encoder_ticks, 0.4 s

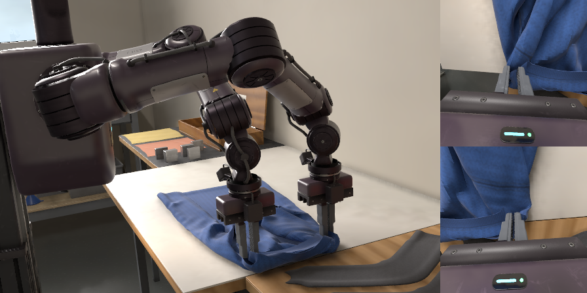R joints 104 17 -127 76 -60 20 -126, 568 -129 862, 0 1 -100, 99 11 0, 3. L joints 104 -19 -116 81 -61 17 108, 379 -154 862, 0 0 -100, 99 12 0, 14. Torso joints 710. Base. Camera 93 -1078 1307, 25 94 -22, 96 -27 -8
3228,2240,601,2910,1364,2280,610,3,3229,1829,725,2966,1350,2245,3277,14,710,0,0,2048

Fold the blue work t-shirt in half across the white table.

3228,2240,600,2910,1364,2280,609,0,3230,1829,725,2966,1351,2245,3276,42,710,0,0,2048
